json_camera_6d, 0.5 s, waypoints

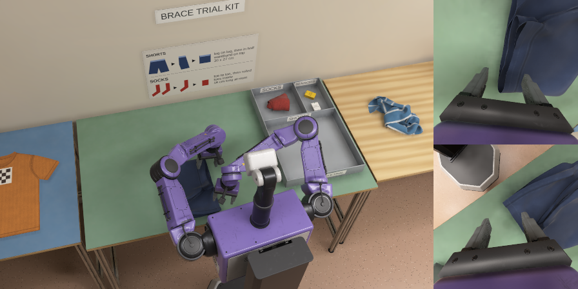R 29 233 1952, -14 58 80, -98 -19 -3, 66. L -44 91 2076, -17 63 76, -95 10 -30, 72. Base. Camera 1770, 1 -60 -80
{"right": {"position": [0.029, 0.233, 1.952], "rotation": [-0.131, 0.794, -0.594, -0.982, -0.187, -0.034], "gripper": 0.066}, "left": {"position": [-0.044, 0.091, 2.076], "rotation": [0.263, 0.773, -0.577, -0.949, 0.100, -0.299], "gripper": 0.072}, "base": [0.000, 0.000, 0.000]}

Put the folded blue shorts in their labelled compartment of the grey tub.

{"right": {"position": [0.009, 0.267, 1.985], "rotation": [-0.250, 0.776, -0.579, -0.964, -0.256, 0.072], "gripper": 0.066}, "left": {"position": [-0.047, 0.109, 2.098], "rotation": [0.264, 0.773, -0.577, -0.951, 0.107, -0.291], "gripper": 0.072}, "base": [0.000, 0.000, 0.000]}
